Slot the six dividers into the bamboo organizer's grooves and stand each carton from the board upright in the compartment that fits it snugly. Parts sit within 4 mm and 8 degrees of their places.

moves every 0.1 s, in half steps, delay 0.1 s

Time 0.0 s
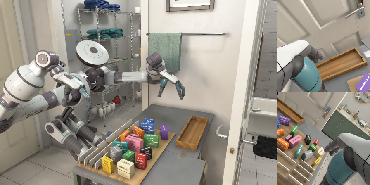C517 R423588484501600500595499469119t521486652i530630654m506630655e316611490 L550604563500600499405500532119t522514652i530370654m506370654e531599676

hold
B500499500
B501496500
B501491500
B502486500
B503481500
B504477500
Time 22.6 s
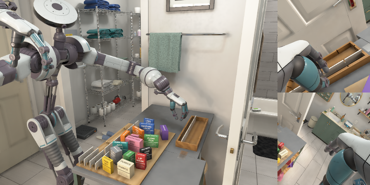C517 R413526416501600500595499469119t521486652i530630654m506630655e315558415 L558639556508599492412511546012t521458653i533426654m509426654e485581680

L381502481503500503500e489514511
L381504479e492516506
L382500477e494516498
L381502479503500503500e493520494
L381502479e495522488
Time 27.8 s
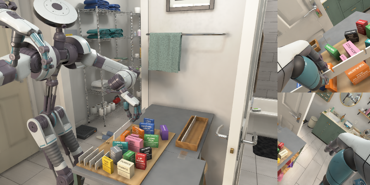C517 R413526416501600500595499469119t521486652i530630654m506630655e315558415 L495633545502600498411503545000t521452653i533432654m509432654e484590673

L617496512503500505500e507466519
L617498512501500502500e506470514
L617500514501500504500e508476508
L617498514501500504500e510478503
L619498512501498504500e512480495
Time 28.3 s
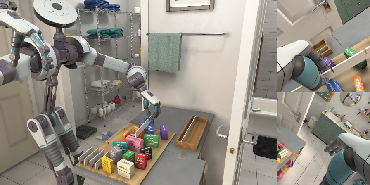C517 R413526416501600500595499469119t521486652i530630654m506630655e315558415 L527632549497600500411497545000t521452653i533432654m509432654e487583675

L619500512501498502500e511482489
L617500512501500502500e513482483
L617500512501500502500e517484478
L617500514501500502500e518486472
L617502514501498502500e518488466
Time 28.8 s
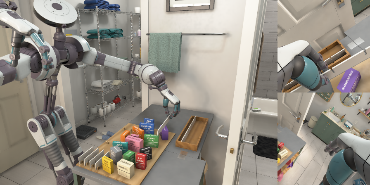C517 R413526416501600500595499469119t521486652i530630654m506630655e315558415 L557633552493600502411493545000t521452653i533432654m509432654e491578670

L617500512501500502500e520486458
L617502512501500502500e520486452
L615510511501500502500e520490443
L615514511501498502500e520492437
L603530512e516500436
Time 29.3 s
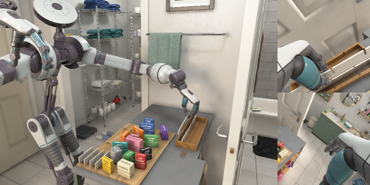C517 R413526416501600500595499469119t521486652i530630654m506630655e315558415 L584634555489599503411489544000t521452653i533432655m509432654e496575656

L585548509e510510441
L557550505501500498500
L526548503
L506532500
hold
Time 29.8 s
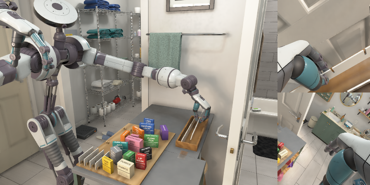C517 R413526416501600500595499469119t521486652i530630654m506630655e315558415 L597645557488599504411488544000t521452653i533432655m509432654e498577646

hold
hold
hold
L500502500
hold
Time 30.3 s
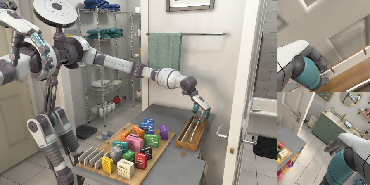C517 R413526416501600500595499469119t521486652i530630654m506630655e315558415 L597645557489599504411488544000t521452653i533432655m509432654e498578646

L497506503499502498500
L493512504497504495500
L492518506
L495518503497502497500
L500514500
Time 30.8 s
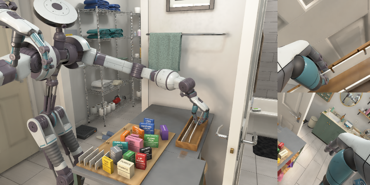C517 R413526416501600500595499469119t521486652i530630654m506630655e315558415 L596648558492600502411492546000t521452653i533432655m509432654e496580649

L500512500500500500500t500492497i499505498m500503499
L503506497
L505504495
L505504495499500498500
L505504495497500497500
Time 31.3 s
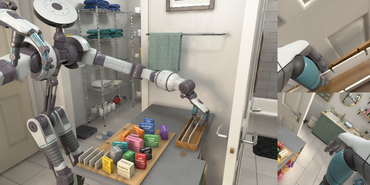C517 R413526416501600500595499469119t521486652i530630654m506630655e315558415 L597650557493600502411493546000t521452652i533433654m509432654e496581647

L498508499
L492506500498500499500
L491508502
L494510500498500501500
L498510499498500501500
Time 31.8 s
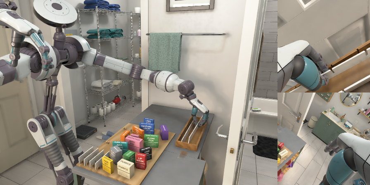C517 R413526416501600500595499469119t521486652i530630654m506630655e315558415 L596651557493600500411494546000t521452652i533433654m509432654e495582649

L502512499497500497500
L502512501496500493500
L499514504493500490500
L493516509492500485500
L489518509490500483500e482518549
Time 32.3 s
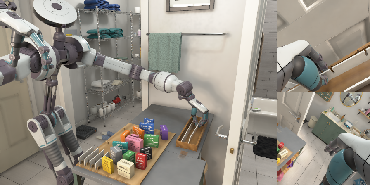C517 R412526416501600500595499469119t521486652i530630654m506630655e315558415 L596651557502600494411505546000t521452652i533432654m509432654e493584654

L492516508493500488500
L496516505
hold
hold
L499508502t502493498m500505498
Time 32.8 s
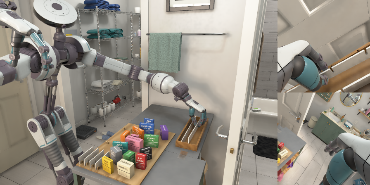C517 R412526416501600500595499469119t521486652i530630654m506630655e315558415 L595651557507599492412510546000t521452652i533432654m509432654e492586658

L499500504
L501494502
L501490502
L500488500501500502500
L500492500503498505500
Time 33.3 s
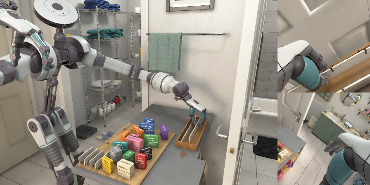C517 R413525416501600500595499469119t521486652i530630654m506630655e316558415 L595650558506600492411508546000t521452652i533432654m509432654e492585659

L501496496506498510500
L505496497508496515500
L507494498508496517500
L505496497508496515500
L502498499507498512500
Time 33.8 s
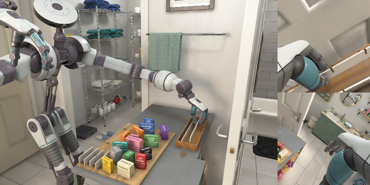C517 R413526416501600500595499469119t521486652i530630654m506630655e315558415 L596649558494600498410496543000t521452652i533432654m509432654e495582652

L502496499504498507500
L501498502503498505500
hold
hold
hold
L500506500502504499500
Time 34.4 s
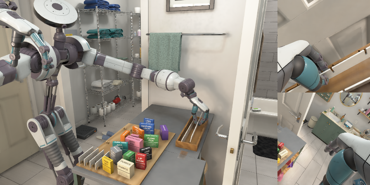C517 R413526416501600500595499469119t521486652i530630654m506630655e315558415 L596648558490600500410491542000t521452652i533432654m509432654e496581649

L500508500504506499500
L500510500
L501508498
L502508499
L505506497
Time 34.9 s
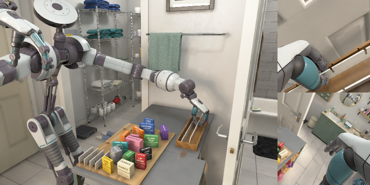C517 R413526416501600500595499469119t521486652i530630654m506630655e315558415 L596651557490600502411490544000t521452652i533432654m509432654e496581648

L507504496499500498500
L505504495497500497500
L496506499
L489508501498500499500
L491508502498500499500
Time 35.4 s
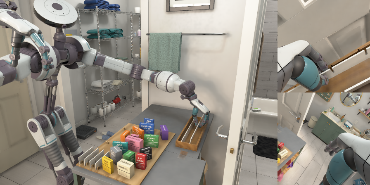C517 R413526416501600500595499469119t521486652i530630654m506630655e315558415 L596652557492600501411492544000t521452652i533432654m509432654e496582648

L496506499
L501504498498500499500
L502506499497500497500
L502508499494500492500
L500506500493500490500
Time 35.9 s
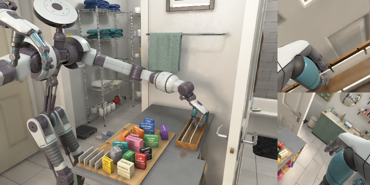C517 R413526416501600500595499470119t521486652i530630654m506630655e315558415 L596653557495600497410497544000t521453652i533433654m509433654e495584650

L495504505490500485500e487510538
L492506508488500482500
L493506504
L497502503497500495500
hold
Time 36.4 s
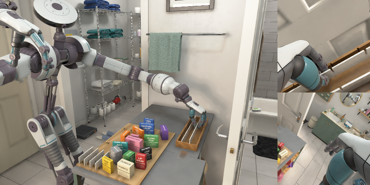C517 R413526416501600500595499469119t521486652i530630654m506630655e315558415 L595654558505600492411508544000t521453652i533433654m509433654e492586657

L500500500
hold
hold
L500512500
L500524500
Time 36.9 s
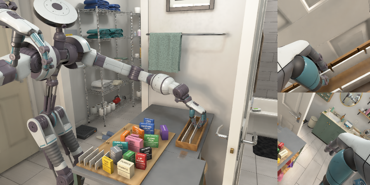C517 R413526416501600500595499469119t521486652i530630654m506630655e315558415 L595655558505600492411508544000t521453652i533433654m509433654e492587657

L500528500
L500518500
L500508500
hold
hold
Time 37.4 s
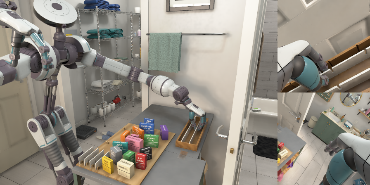C517 R412526416501600500595499469119t521486652i530630654m506630655e315558415 L595658558505600492411508544000t521453652i533433654m509433654e491588656

hold
Lt502494499i500503499m499503499
Lt501498500i500501500m500501500
Lt500500499i500499500m500499500
Lt500500499
Lt500501500i500499500m500498500
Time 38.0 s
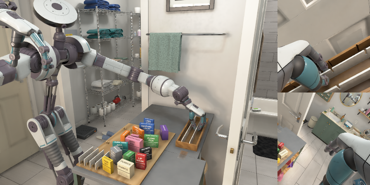C517 R413526416501600500595499469119t521486652i530630654m506630655e315558415 L595658558505600492411508544002t521454653i533432654m509433654e491588656

Lt500501500i500499500
Lt500503500i500497500m500495500
Lt500504500i500496500m500493500
L502504501t500503500m500492500
Lt500501500m501491501
L504500501t500499500m501492502
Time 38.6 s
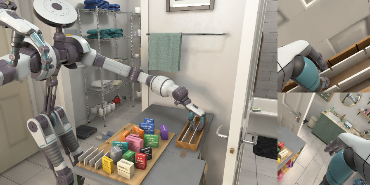C517 R412526416501600500595499469119t521486652i530630654m506630655e315558415 L595659558505600492411509544010t521458652i533427654m509430652e491589656

L504488501m501493502
L502470499m500493503
L501442498m500496502
L491424495t500501500i500498500m499500500e509466521
L461422485m500502499
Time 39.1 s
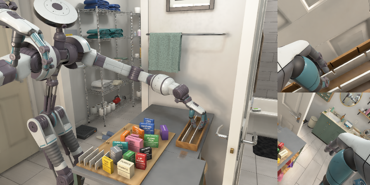C517 R413526416501600500595499469119t521486652i530630654m506630655e315558415 L595648557505600492411508544013t521458652i533427654m509422655e492584659

L428440474500500500500t500502500
L405464461t500502501m500501500
L399480459499500498500i500499500
L394494456e486514519
L394500456501500498500e488516513
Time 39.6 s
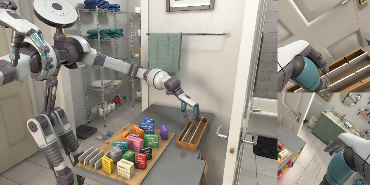C517 R413526416501600500595499469119t521486652i530630654m506630655e315558415 L575639549507599491411510544015t521460653i533425654m509424654e489585666

L394500456e490516506
L391506457500502500500e490524499
L394500456499502498500e491524495
L394500456e491524489
L394502456501500498500e493526481
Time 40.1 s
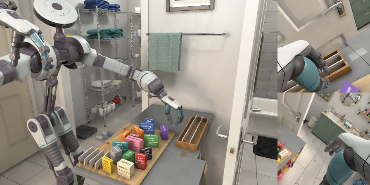C517 R413526416501600500595499469119t521486652i530630654m506630655e315558415 L548639538509599490411513544016t521460653i533424654m509424654e487591667

L396500456501500498500e494526478
L392502455501500498500e495530472
L394500456499500496500e495530467
L394500456e494532461
L394502456501500498500e494534455
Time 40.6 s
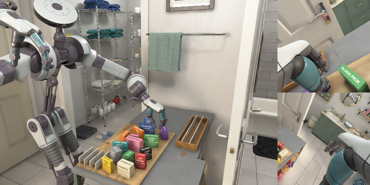C517 R413526416501600500595499469119t521486652i530630654m506630655e315558415 L521639527513599489412516544016t521460653i533424654m509424654e485598660

L394500456501500498500e494534448
L394500456501500496500e493534444
L394500456e490534439
L393502458501500498500e489536435
L394500456499500498500e486536430
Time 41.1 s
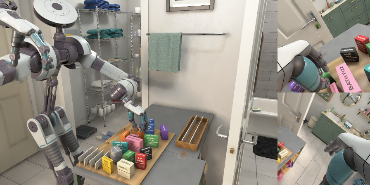C517 R413526416501600500595499469119t521486652i530630654m506630655e315558415 L492639515515598489412519544016t521460653i533424654m509424654e483607645

L393504458501500496500e484536425
L394500456501500496500e481534420
L394500456e477534417
L394502456501502498500e472534415
L394500456501502496500e468532412
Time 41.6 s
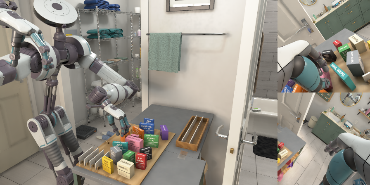C517 R413526416501600500595499469119t521486652i530630654m506630655e315558415 L467639505518598489412521544016t521460653i533424654m509424654e477616625

L393500458499500496500e465530409
L393502458e459530408
L396508456501500498500e454530410
L398514457e451526416
L411526463501500498500e450526432
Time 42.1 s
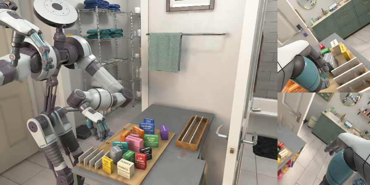C517 R413526416501600500595499469119t521486652i530630654m506630655e315558415 L441640493520597488413524544016t521460653i533424654m509424654e467624603

L427536471e455524452
L457540484e470518479
L481534493
L498520499
L501508502
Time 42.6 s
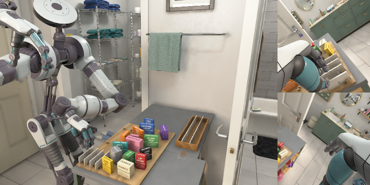C517 R413526416501600500595499469119t521486652i530630654m506630655e315558415 L428649488521597489413524544016t521460653i533424654m509424654e460628597

hold
L500500500
hold
L501506498
L501512498498502499500
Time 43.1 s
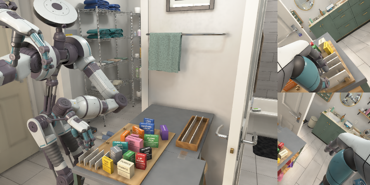C517 R413526416501600500595499469119t521486652i530630654m506630655e315558415 L428649488521597488413524544016t521460653i533424654m509424654e460628597

L501520498
L502524501
L500528500
L500530500e498506508
L500524500e498504506
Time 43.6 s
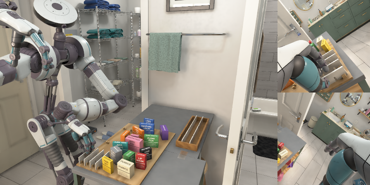C517 R413526416501600500595499469119t521486652i530630654m506630655e315558415 L428656488521597488414524544016t521460653i533424654m509424654e459630599

L500518500e501502504
L500510500499500502500
hold
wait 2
Lt500497500i500501500m500500501
Lt500494500i500504500m500503501
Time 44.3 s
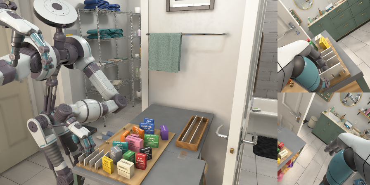C517 R413526416501600500595499469119t521486652i530630654m506630655e315558415 L428657488521597487414524544014t521460653i533424654m509426654e459630600

Lm500504501
Lt500494500i500504500m500505500
Lt500495500i500504500m500506500
Lt500495500i500504501m500506500
Lt500500499i500505500m500500499
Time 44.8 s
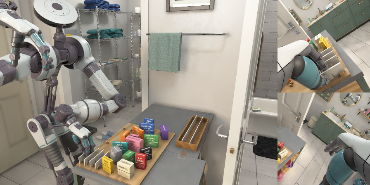C517 R413526416501600500595499469119t521486652i530630654m506630655e315558415 L428658488520597487414524544002t521453654i533430655m509432655e459630600

Lt500496499i500502500m500503499
Lt501491498i500502499m500505498
Lt501486496i499503498m499507497
L500498500t502484495i499505497m499508496
L500484500
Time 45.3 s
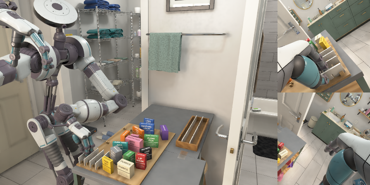C517 R413526416501600500595499469119t521486652i530630654m506630655e315558415 L428658488520597488414524544000t521452654i534432654m509432655e459630600

L500466500
L502440501e512484480
L511422505e519476478
L536418518502494501500e526474495
L563432534503488503500e530478519
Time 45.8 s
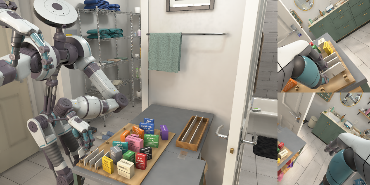C517 R413526416501600500595499469119t521486652i530630654m506630655e315558415 L429645489520597487413524544000t522451654i534431654m510433655e463626598

L585450546503482505500e514502546
L596468552503480505500e476540564
L599484555503480505500e454558568
L599492555503478505500e454550562
L601496555503476505500e463538552
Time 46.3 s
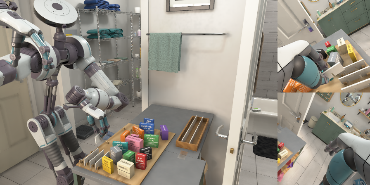C517 R413526416501600500595499469119t521486652i530630654m506630655e315558415 L454635503516598493406517529000t522451654i534431654m510433655e458634612

L601498553503474505500e465530542
L603502556503474505500e461530535
L603500556500474506500e458530524
L601502555500472506500e457530513
L601502555502470507500e459526499
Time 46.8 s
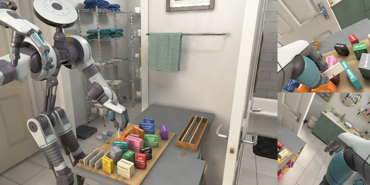C517 R413526416501600500595499469119t521486652i530630654m506630655e315558415 L480634518510599497401510507000t522451654i534431654m510433655e448641620

L603498554502470507500e462520487
L603500554500470506500e467516483
L601502555500470506500e477512479
L601502555500470506500e487504473
L601500555500470506500e497498472
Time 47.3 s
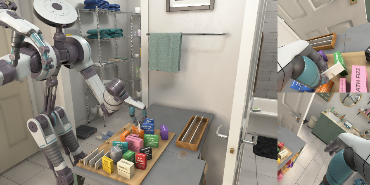C517 R413526416501600500595499469119t521486652i530630654m506630655e315558415 L506634532502600499402501481000t522451654i534431654m510433655e441645615

L601500553498470506500e506492472
L601502553498470506500e515488475
L601500553498470506500e525482476
L601500555498470506500
L600500557498470506500
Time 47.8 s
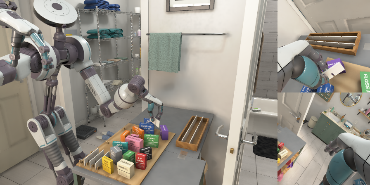C517 R413526416501600500595499469119t521486652i530630654m506630655e315558415 L531634546495600496410493456000t522451654i534431654m510433655e446641609

L602500558496470505500
L602500558496470505500
L603500556496470505500
L603500556495470505500
L604500558495472503500
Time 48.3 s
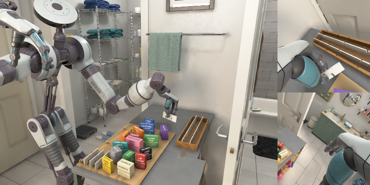C517 R413526416501600500595499469119t521486652i530630654m506630655e315558415 L554634560490599491424486437000t522451654i534431654m510433655e459632606

L604500558495474503500e558450502
L602500558495474503500e561446505
L602498558495474503500
L602502560495476503500
L602502558496478501500
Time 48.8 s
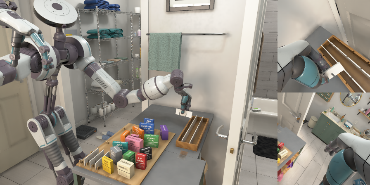C517 R413526416501600500595499469119t521486652i530630654m506630655e315558415 L582634576487598482443478421000t522451654i534431654m510433655e474617606

L602506558496480501500
L598512557496480499500
L587524551498484499500
L569536542499488498500
L543540524
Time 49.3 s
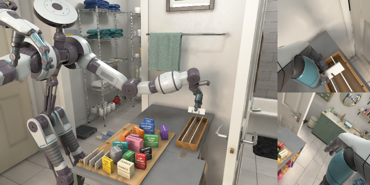C517 R413526416501600500595499469119t521486652i530630654m506630655e315558415 L604639589488597477456474414000t522451654i534431654m510433655e488597607

L520534510
L506522502
hold
hold
hold
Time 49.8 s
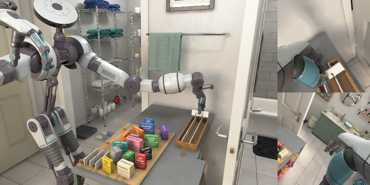C517 R413526416501600500595499469119t521486652i530630654m506630655e315558415 L607644590490597477456475414000t522451654i534431654m510433655e489596607

L498510501498506499500
L498520501496514499500
L497530503496512501500
L499530504498508499500
L499524502498504499500
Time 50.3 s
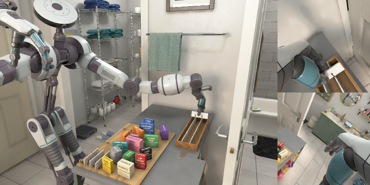C517 R413526416501600500595499469119t521486652i530630654m506630655e315558415 L607648591488596476450473418000t522451654i534431654m510433655e487600609

L498520499
L500512500
L502512499
L502508501
L498502501
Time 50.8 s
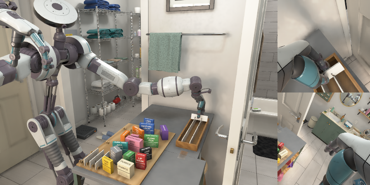C517 R413526416501600500595499469119t521486652i530630654m506630655e315558415 L607652591488596475449473418000t521451654i534431654m509433655e487600609

L497502503
L501502502t500486495m499507497
L504502501
L504502501
L501502502502500499500
